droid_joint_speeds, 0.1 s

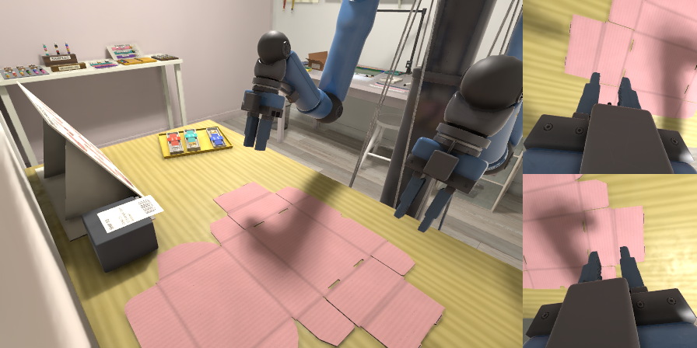R joints 0 12 122 6 -113 5, 526 -191 164, 35 10 -93, 0 -99 -11, 30. L joints 0 13 122 6 -114 5, 526 192 164, 35 -10 -93, 0 -99 10, 30. Torso joints 659. Base. Camera 972 285 467, -60 -61 -51, -72 70 2

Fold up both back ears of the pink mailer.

[-0.02, 0.23, -0.61, -0.03, 0.29, 0.07, 0.68, 0.01, 0.28, -0.69, 0.00, 0.30, -0.13, 0.69, 0.000, 0.000, 0.000, 0.00]
